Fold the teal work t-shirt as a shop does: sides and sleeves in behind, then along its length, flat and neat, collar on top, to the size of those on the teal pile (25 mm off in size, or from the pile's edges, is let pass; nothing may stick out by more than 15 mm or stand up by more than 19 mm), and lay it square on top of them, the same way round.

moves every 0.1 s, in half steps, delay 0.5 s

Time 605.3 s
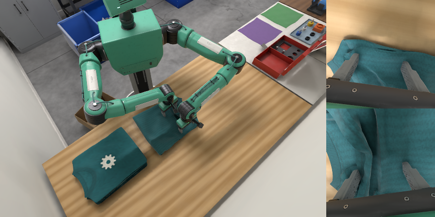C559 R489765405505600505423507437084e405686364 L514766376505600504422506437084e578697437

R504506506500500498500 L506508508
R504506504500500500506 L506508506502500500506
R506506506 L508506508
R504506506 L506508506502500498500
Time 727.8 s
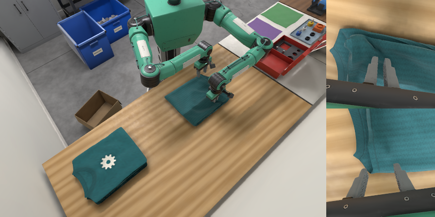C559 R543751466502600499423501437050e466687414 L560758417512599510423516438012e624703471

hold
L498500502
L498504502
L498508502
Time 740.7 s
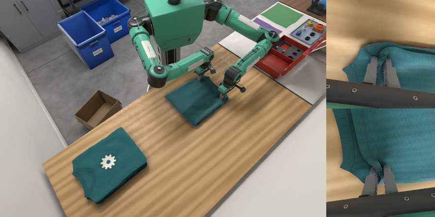C559 R542766466490599492423487437011e474692417 L574767426490599491423487437010e644712496

R494506498 L496508500
L496508500502500498490
hold
L496506500500500500500
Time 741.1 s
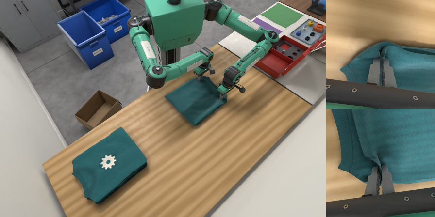C559 R541766466491599493423489437006e473692416 L573767425491599492423488437005e643712495

R496508500
L498508502
R496506500
hold
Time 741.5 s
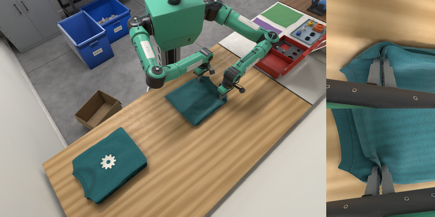C559 R541766465491599493423489437006e472693416 L573767425491599493423489437005e643712494

hold
hold
hold
hold
hold
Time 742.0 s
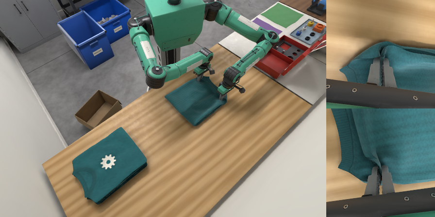C559 R541766465491599493423489437006e472693416 L573767425491599493423488437005e643712494

R496508500
hold
hold
R496506500 L498510500
hold
L498508502
R496508500500500500490
hold
hold
hold
R496506500
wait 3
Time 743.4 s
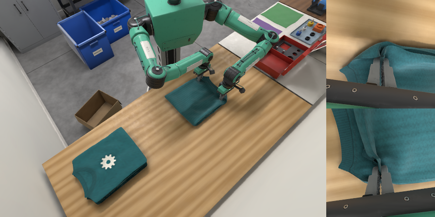C559 R541766465491599493423489437004e472693416 L573767425491599493423488437005e643712495

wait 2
R494504500 L498504500
R494500500 L496500500
R496494498500500502500 L496494500
R496486498 L496486502498500500500
R496482500498500502500 L496480502
R494478502 L496476502
R496478502500500502500 L496476500498502502500
R496480500500502502500 L498480500
R498484500 L498484502
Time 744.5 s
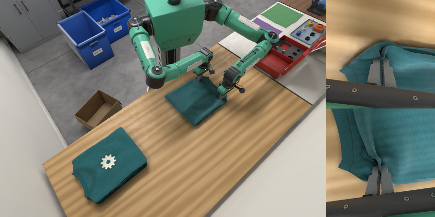C559 R541765465491599493423488437004e472692416 L573767425491599493423488437005e643712494

R498490500 L498488502
hold
hold
R498498502
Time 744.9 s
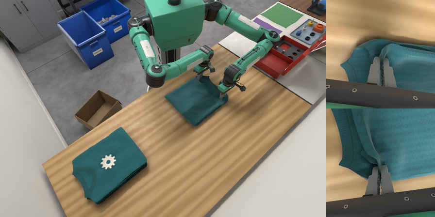C559 R540761465490599492423487437004e472689416 L572762425490599492423487438005e643711494

hold
hold
hold
hold
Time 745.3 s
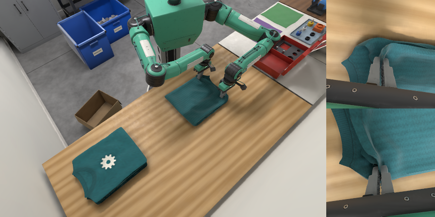C559 R540759465489599492423486438004e472688416 L572760425490599491423487438005e644710495

hold
R496500500
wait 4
L498504502502500498500
L498510502504498496500
L498512502504498494500
L498512502502500494500
L498512502502500494500
L498512502504500496500
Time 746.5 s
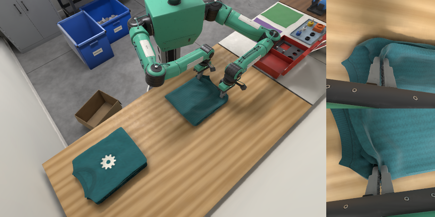C559 R540759465489599492423486438004e472688416 L572760425490599491423487438005e644710495

L498512502504500496500
L498512502504500494500
hold
hold
